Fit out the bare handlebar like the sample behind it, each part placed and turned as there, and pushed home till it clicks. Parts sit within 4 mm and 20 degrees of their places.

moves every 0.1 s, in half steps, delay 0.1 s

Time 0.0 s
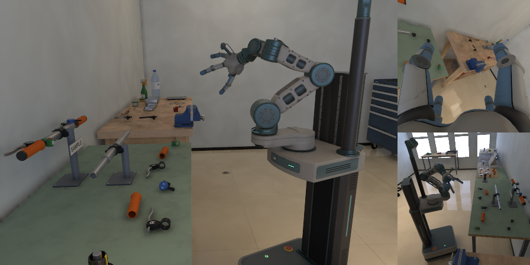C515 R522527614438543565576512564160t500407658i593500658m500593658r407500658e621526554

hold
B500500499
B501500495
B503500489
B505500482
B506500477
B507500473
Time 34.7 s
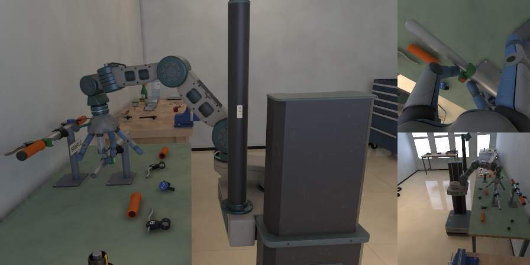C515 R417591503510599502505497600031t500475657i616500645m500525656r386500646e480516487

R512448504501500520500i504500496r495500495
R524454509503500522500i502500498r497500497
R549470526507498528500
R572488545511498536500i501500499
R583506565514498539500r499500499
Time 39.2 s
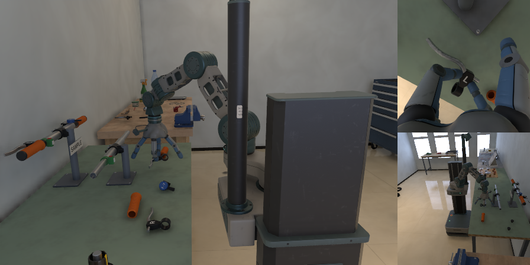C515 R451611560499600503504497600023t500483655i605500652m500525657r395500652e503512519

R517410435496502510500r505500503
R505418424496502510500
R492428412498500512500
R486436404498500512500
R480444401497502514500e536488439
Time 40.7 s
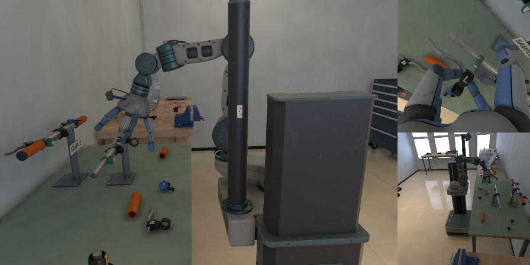C515 R433571489462592500509504600023t500483655i598500656m500525657r403500656e529500481

R442512404499502514500
R440524410499500514500
R437536421499500514500
R437554436498500512500
R440566454498500510500t500534475i501500499m500445446
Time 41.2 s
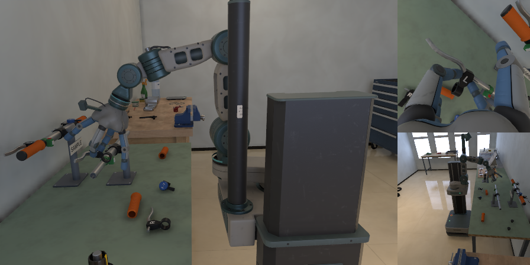C515 R417576465451587499509506599023t500483655i598500656m500525657r403500656e518500472

R455562478498500508500
R470550495498502506500
R486528503i499500500
R496510504500500502500
hold
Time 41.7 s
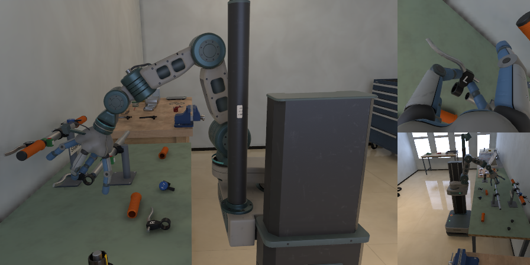C515 R406589458446584499510508599023t500482655i598500655m500525657r403500656e505502468

hold
hold
hold
R502498510504502500500
R505498518508504498500
R503498518508504498500
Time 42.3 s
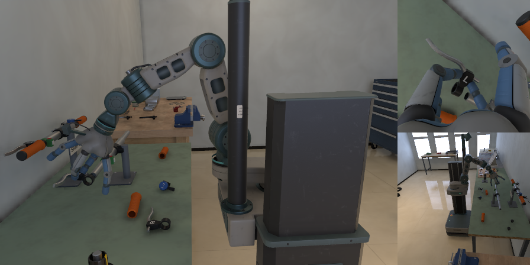C515 R406589459446584500510507599023t500482655i597500656m500525657r403500656e505502468

R501498516506502498500t500534476m500445445
R501498516
R501498516
R500500512
R500504508
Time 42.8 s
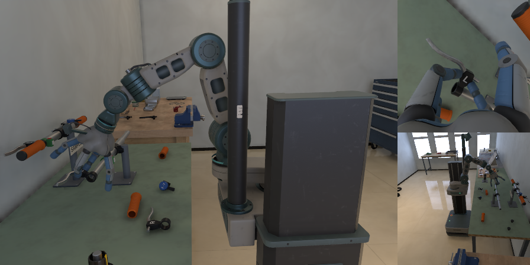C515 R407589464447585505512502599023t500482656i597500656m500525657r403500656e505502469

R500502506
R500498506
hold
hold
hold
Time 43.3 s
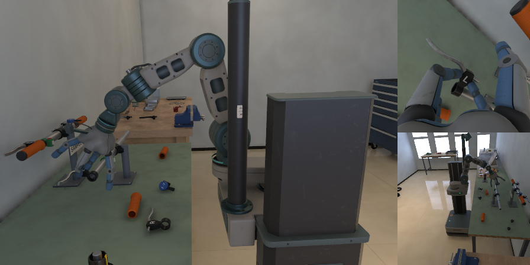C515 R406589466447585505512502599023t500482656i597500656m500524657r403500656e505502469

R499500522502496496500
R498502548506492490500
R494502560503494482500
R492504558501498476500
R492504558501500476500
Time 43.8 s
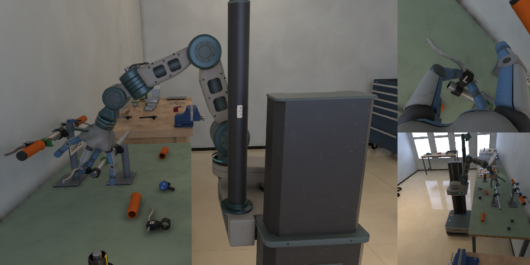C515 R406590473454588504508499600023t500482656i597500656m500524657r403500656e502503473

R492506556501500476500
R492506558501500474500
R492506556501500474500t500534476m500445444
R494504554501500480500
R498502546501500486500
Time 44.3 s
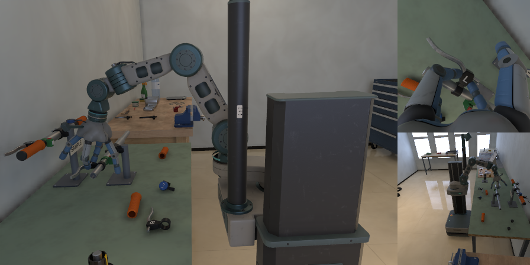C515 R404592489476597505507497600023t500482656i597500656m500524657r403500656e490508479

R500502540502500492500
R500500538
R501498526
Rt500537474m500448446
hold
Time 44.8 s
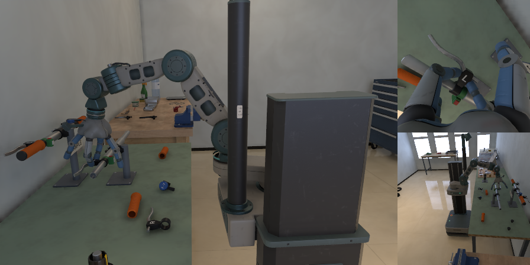C515 R404592497483598505506496600023t500479657i597500656m500521656r403500656e485512484

R501498514
R501498518t500529482m500456464
R501498534t500511495m500482491
R500498552t500499500m500501500
R500502562502504498500t500500499m500506501
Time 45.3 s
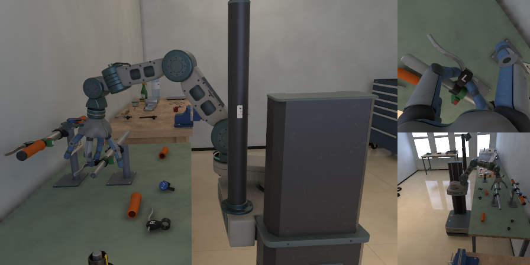C515 R404592498483598504506497600024t500476658i597500656m500519655r403500656e485512485

R498508562502506496500t500504497m500512502
R496514558504506494500t500509496i512500493m500510502r488500493
R494518552506506490500t500517495i518500490m500507502r482500490
R494522546506506490500t500524494i516500490r484500490
R496522540506506490500t500532492i512500492m500503501r484500489
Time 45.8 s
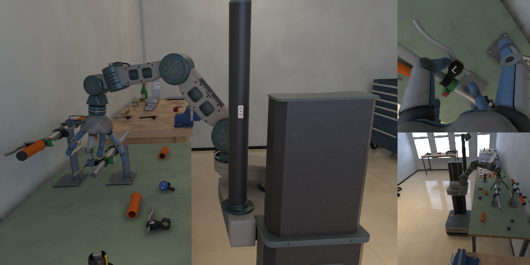C515 R404591505488599503504497600062t500447661i606500651m500528656r394500651e481515489

R497520538506508490500t500537491i511500492
R497522538506510490500t500542489r492500494
R497524538506508490500t500545487i506500495
R499522540506508494500t500548485r498500498
R499520540t500549483
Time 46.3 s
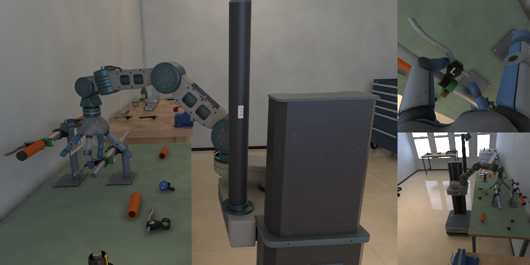C515 R404593505498600503503497600063t500448660i623500640m500531657r377500640e474522489

R501518538508510500500t500547483
R503514524508510504500t500546482
R502512512506510508500
R503510518
hold
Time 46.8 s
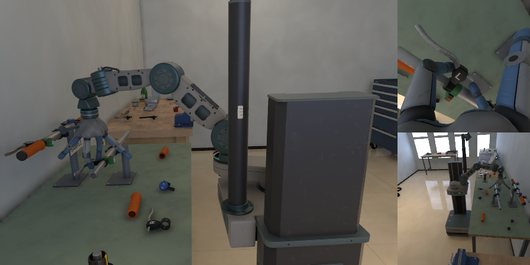C515 R404594501498600503503497600048t500464658i624500638m500531657r376500639e475521486

hold
R501504536t500531486
R501504536502506504500t500514495m500495500
R503500534502506508500t500503499
R505496530503508514500t500504499m500494498
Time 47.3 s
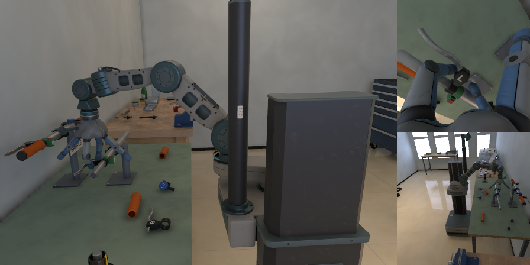C515 R404594500497600504504496600044t500467657i624500638m500530657r376500639e476520485

R507494514503516516500t500522492i498500502m500477488r502500502
R506492502503524514500t500541481i495500504m500459471r505500504
R504492496502520508500t500550470i493500506m500454458r507500506
R502490502t500545472i493500506m500470471r507500506
R500490502t500544473i493500505m500468470r507500505
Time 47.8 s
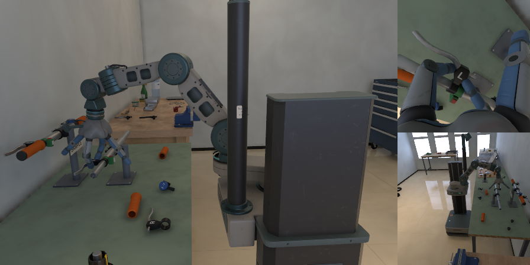C515 R405594500488599506516496599024t500465657i619500642m500508648r381500642e482514485

Ri493500505m500468469r507500505
R500488504500502504500i493500505m500467469r507500505
Ri493500505m500467468r507500505
Ri493500505r507500505
hold
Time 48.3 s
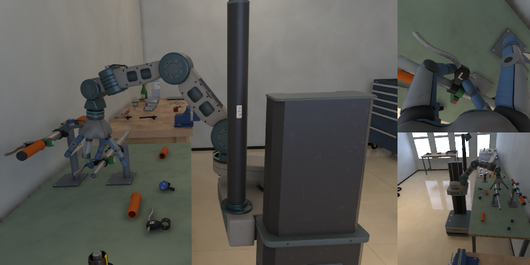C515 R405594500488599506516496599023t500466657i609500650m500509648r391500650e482514484

R500488506t500543474i499500500r501500500
R500488508500504506500i503500498m500466467r497500498
R500488508
Ri498500501r502500501
R502488504500504508500i498500501r502500501
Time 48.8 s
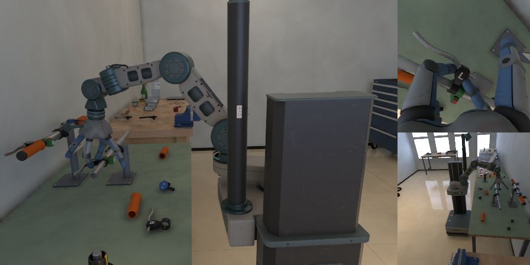C515 R405594500487599506516496599023t500466657i607500651m500509648r393500651e483513484

R502486498501504516500
R506484494499504522500i498500501r502500501
R506482490499502524500
R506484492499502516500t500540475i497500501m500463463r503500501
Rt500539476i497500501m500462460r503500501
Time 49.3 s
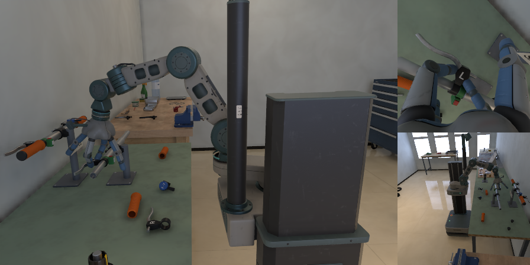C515 R405593499475597506517498599023t500469656i604500653m500511650r396500653e490509484

Rt500537477i497500502m500460458r503500501
Ri495500502r505500502
R502488498500502502500t500529484i497500501m500467470r503500501
R500490504501502488500t500511496i500500499m500487492r499500500
R496494508501504476500t500499500i503500498m500501500r497500499
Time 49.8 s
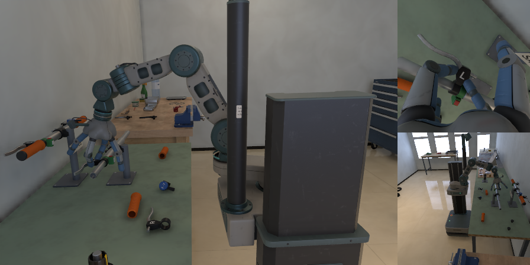C515 R405593499474596506517498599023t500470656i598500655m500512651r401500655e491508484

R496496508499504482500i503500499m500502500
R498496506500502494500m500501500
Rt500502499
Rt500504499
R502496500
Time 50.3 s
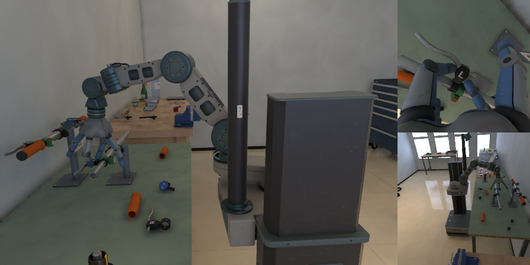C515 R405592500486599506517496599030t500465657i602500654m500514651r399500654e484513484

R510478498t500505498
R520460493t500506498
R524452489t500506498
R521458487t500502500i507500496m500508502r492500496
R512474492t500501501i514500491m500512504r486500491
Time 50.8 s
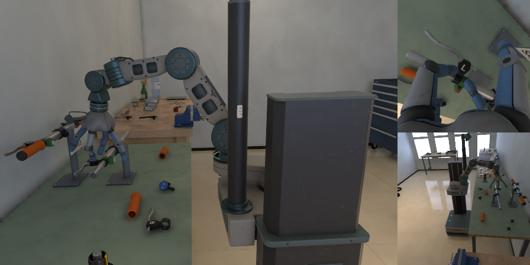C515 R408586499485599506517496598024t500470655i602500654m500514651r399500654e488510483

Rt500499502i514500490m500513505r487500491
Ri514500490m500510504r490500493
Ri510500492r490500492
Rt500499500i506500495m500504501
Rt500491503i498500501m500511504r499500499
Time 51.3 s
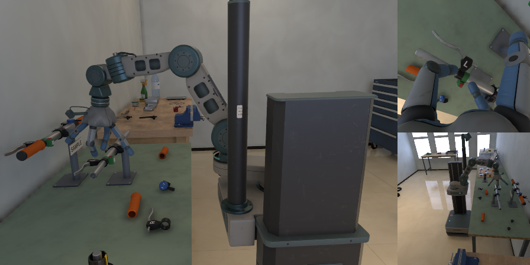C515 R410583498485599506517496598039t500470657i620500642m500528657r382500643e490508483

Rt500471506i488500509m500531506r511500508
Rt500452503i478500514m500550503r522500514
Rt500451497i476500514m500553497r524500514
Rt500466494r518500509
hold
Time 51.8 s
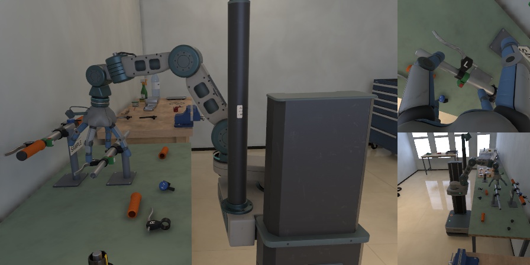C515 R410583498485599506517496598132t500423662i603500653m500574662r397500653e490508483

R502498500i496500502r504500502
Rm500503499
R502498500t500506500i493500501m500495500r507500501
R504490498500496502500t500512500i487500500m500489500r513500500
R510482494502492506500t500512500m500489500
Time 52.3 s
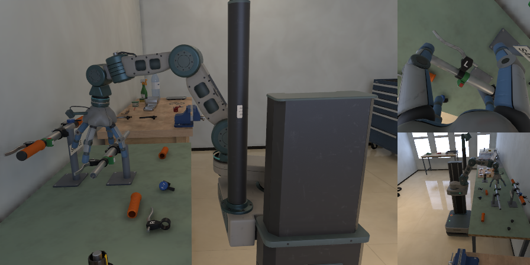C515 R410582498485599506517496598160t500408658i592500658m500592658r408500658e490508483

R512476494502492508500t500511499i489500499m500490499r510500499
R516474489502490508500t500511500i489500500m500490500r511500500
R539482474502476512500t500512500i488500500m500489500r512500500
R566494457507464520500t500512500i488500500m500489500r512500500e607466482
R584512449511454522500t500512500i488500500m500490500r512500500
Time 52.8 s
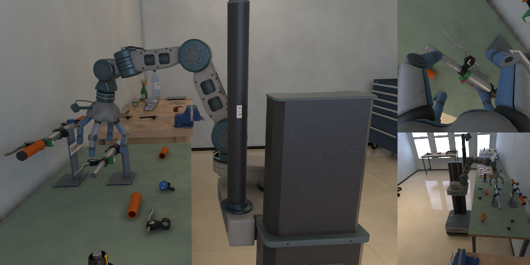C515 R414577494477597506506495600127t500429658i574500658m500574658r426500658e500504481

R586534442515448515500t500512500i488500500m500489500r512500500
R582556445516444507500t500512500i488500500m500489500r512500500
R578568447516442499500t500505500i488500500m500489500r512500500
R572576451516444489500t500505500i495500500m500489500r505500500
R562580457515448483500i495500500m500495500r505500500
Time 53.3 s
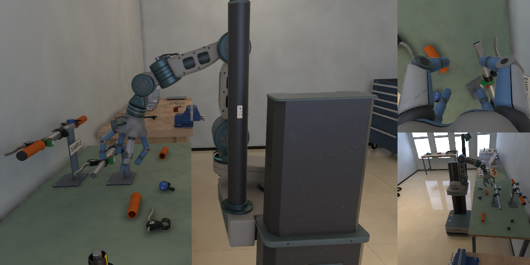C515 R435587480463593504460480590093t500446658i556500658m500558658r444500658e526500478

R545578466511456480500t500503500m500495500
R531572477507466480500t500507499i488500498m500489498r512500498
R515560487505478484500t500501500i499500500m500498500r501500500
R506544494502486490500i501500500m500501500r499500500
R502524496500492494500
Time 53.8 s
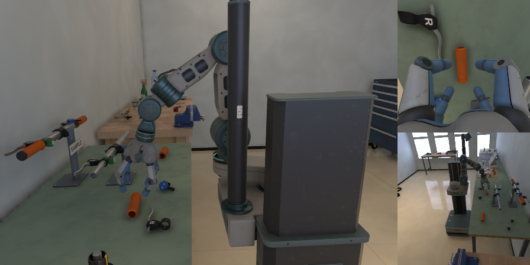C515 R446607472477597502428482567076t500452657i547500657m500547657r453500657e518500477

hold
hold
hold
hold
R496518500t500505500i495500500m500495500r505500500
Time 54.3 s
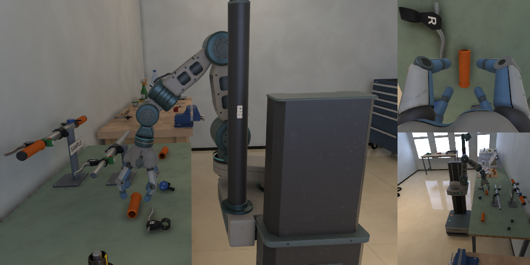C515 R446610471479598501425484564081t500450658i550500657m500550658r450500657e515500477

R492534500
R490540500t500505500i495500500m500495500r505500500
R492536500t500505500i495500500m500495500r505500500
R494534500t500505500i495500500m500495500r505500500
R494530500t500505500i495500500m500494500r505500500
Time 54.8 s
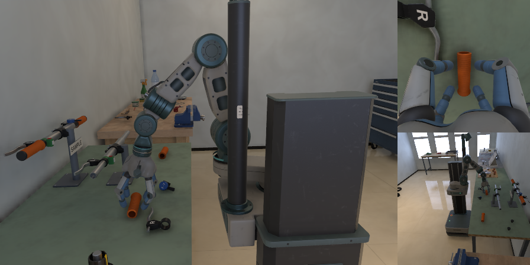C515 R444619471480598501425484564068t500457658i544500657m500544658r456500657e507502476

R496518500t500505500i495500500m500494500r505500500
Rt500505500i495500500m500494500r505500500
Rt500505500i495500500m500494500r505500500
Rt500505500i495500500m500494500r505500500
Rt500505500i495500500m500494500r505500500
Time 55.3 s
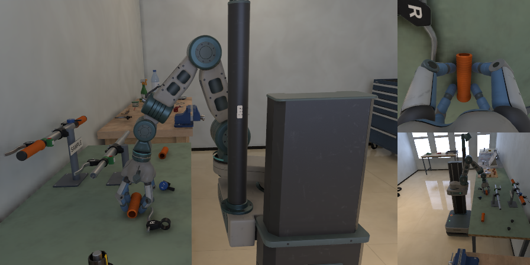C515 R444622471479598501425484564051t500465657i536500657m500536658r463500657e503503476

R500500500t500502500i495500500m500494500r505500500
Rt500508497i488500496m500487495r512500496
Rt500524488i464500481m500464480r535500481
Rt500538477i448500462m500448460r552500462
Rt500540474i446500456m500445454r555500455
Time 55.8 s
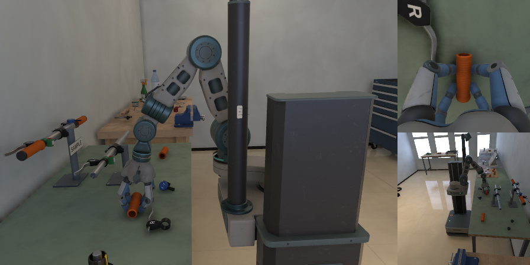C515 R444622471479598501425484564041t500469656i531500656m500530657r468500656e503503476

hold
Rt500538475m500447455
R500496500r553500456
R500478500t500538476
R498458496500500502500
R487440483498502506500
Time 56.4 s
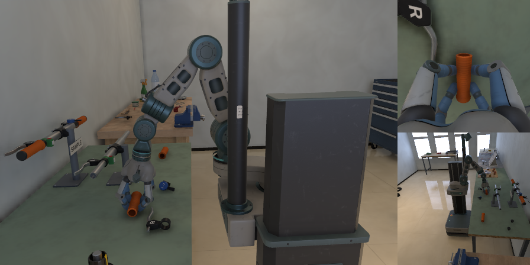C515 R444620471479598501425484564040t500470655i530500656m500529656r469500656e505502476

R473432467496502508500
R456430448497502514500
R445434434495502522500
R439438426495502528500
R435442427497502532500
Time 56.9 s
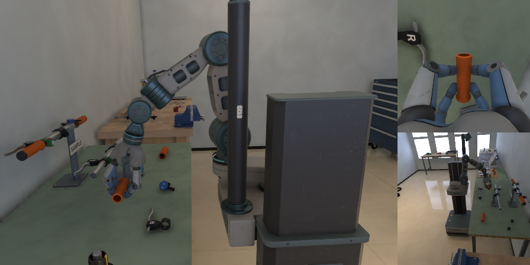C515 R434603461468595498428477566040t500470655i530500656m500529656r469500656e514500473

R431448429497504534500
R431454435499504534500
R440468456499502528500
R453482480501502522500
R472494497
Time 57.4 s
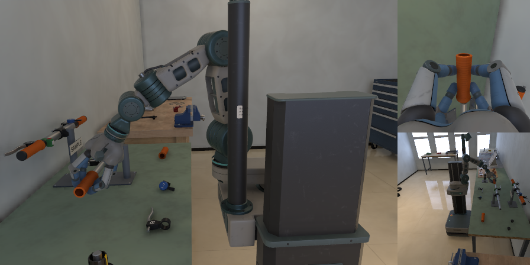C515 R416590444443582498439459568040t500470655i530500656m500529656r469500656e512500465

R490498500500500504500
hold
hold
hold
R505510518
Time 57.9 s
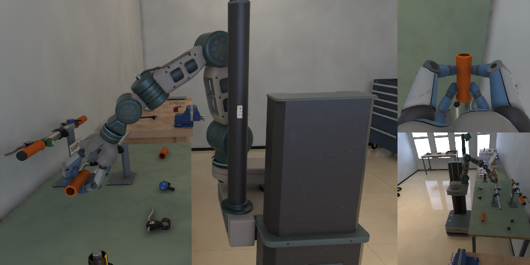C515 R412589443439579499442456568040t500470655i530500656m500529656r469500656e511501464

R508520538
R508524546
R508520542
R505512534
R501504528
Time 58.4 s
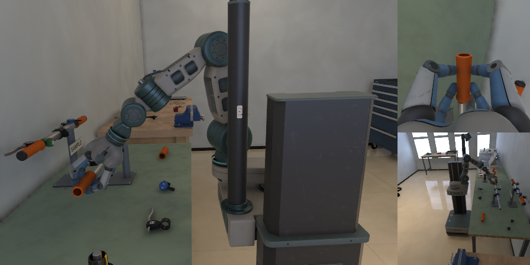C515 R414594451439579499442456568040t500470655i530500656m500529656r469500656e511501468

R501502520
R501500514
hold
R500498504
hold
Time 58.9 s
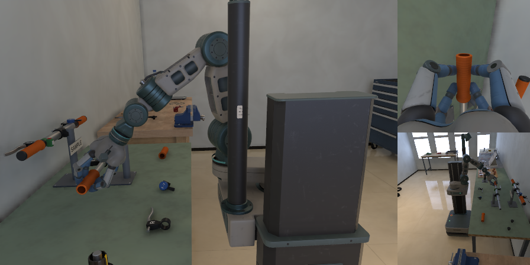C515 R414594456439579499442456568040t500470655i530500656m500529656r469500656e511501470

hold
R499498522
R498498546
R499500566
R499498570
R499498568
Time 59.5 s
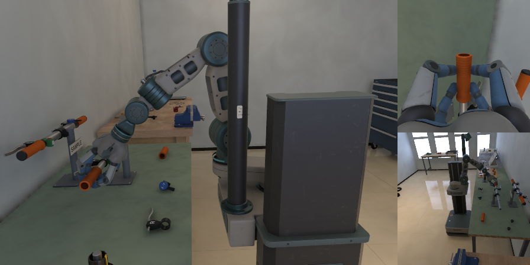C515 R414594465439579499442456568040t500470655i530500656m500529656r469500656e512501474

R497498566
R498498558t500537477i448499457r553499455
R498498548
R500498540
R500498538
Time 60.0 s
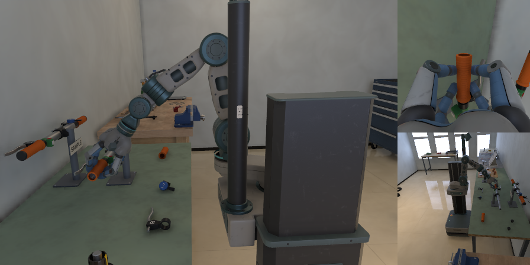C515 R413594481439579499442456568040t500470655i530500656m500529656r469500656e512501482

R498498546
R498498556t500538476i447500457r553500457
R498498558
hold
R497498536
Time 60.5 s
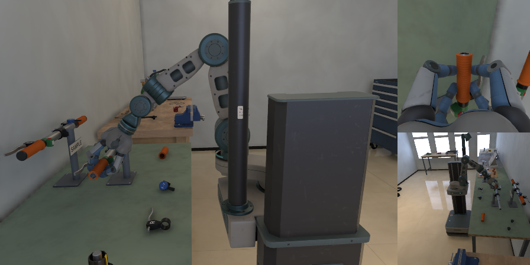C515 R413594483440580495439458567039t500471655i531500656m500529656r470500656e512501485

R499498520
R500498512
R500498508
R500498508
R500498508
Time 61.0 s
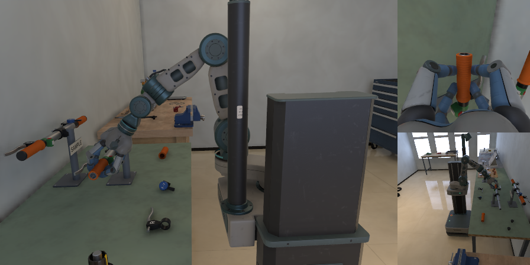C515 R413594482439579498441457568039t500471655i530500656m500529656r470500656e512501484

R500498508
hold
R500498506t500535478i449500460m500449459r551500460
R500498502t500531483i454500468m500453467r546500468
R502498498t500526487i460500475m500459474r540500475
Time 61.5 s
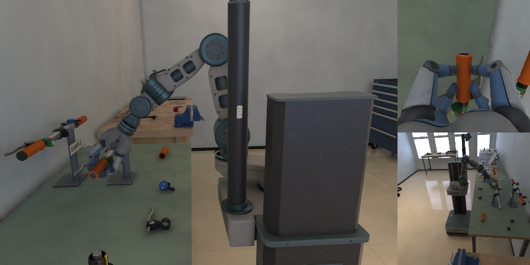C515 R413594482439579498441456568039t500471655i531500656m500529656r470500656e512501483

R502498494t500521491i467500482m500466481r533500482
R502498492t500516494i475500488m500473487r525500488
Rt500511497i482500493m500481492r518500493
Rt500509497i484500494m500483493r516500494
Rt500508497i486500494m500485493r514500494
Ri487500495m500486494r513500495
Rt500506498i491500496m500489496r510500496
R502498496t500502500i497500499m500496499r503500499
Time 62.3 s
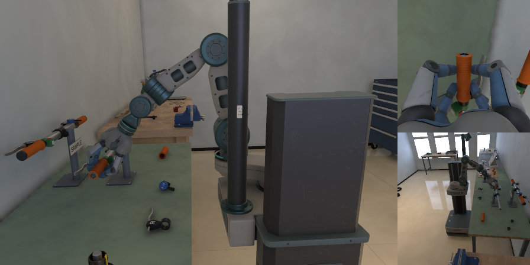C515 R414594482439579499441456568042t500470656i532500656m500531657r468500657e512501483

R502498500t500499500i501500500m500501500r499500500
R500498502t500497500i503500500m500503500r497500500
Rt500495500i505500500m500505500r495500500
Rt500488500i511500500m500513500r489500500
Rt500487501i511500501m500512500r488500500
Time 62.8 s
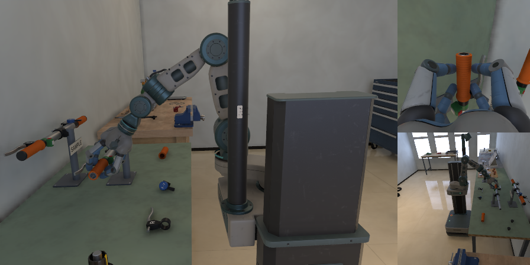C515 R413594482439579499441456568051t500465656i536500657m500535657r463500657e512501483

Rt500491501i507500501m500508500r492500500
R504498500i504500500m500504500r496500500
R516482499i502500500
R530466501
R542456506504498498500
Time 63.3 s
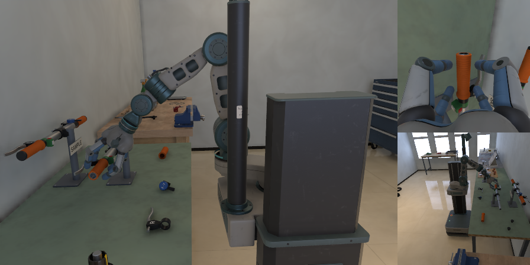C515 R415591482439579499442456568073t500454657i546500657m500546657r454500657e514500483

R551460512510492494500
R567482525519484485500
R582504539527476477500
R584522547529470471500
R580532549527466467500e520500507
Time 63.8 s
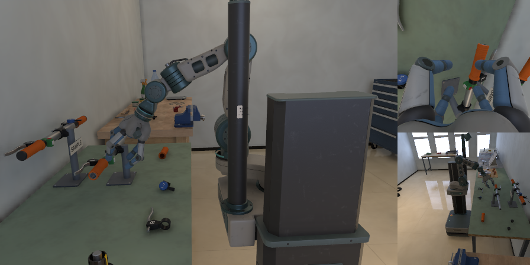C515 R433587488449586504428454552073t500454657i546500657m500546657r454500657e531500485

R574538547525462467500
R572542545521460467500
R570548549515458465500
R568552547509458466500
R560556542503464472500
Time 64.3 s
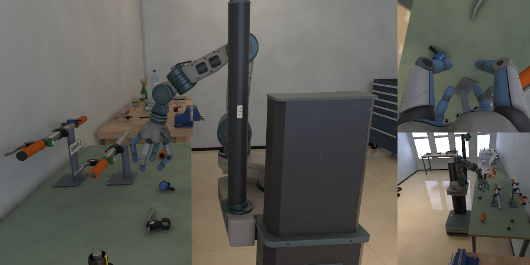C515 R453598501474596506405473514073t500454657i546500657m500546657r454500657e533500489

R550554536501470478500
R535550527499478482500
R521540515498484488500
R508522508
R504506502500498498500
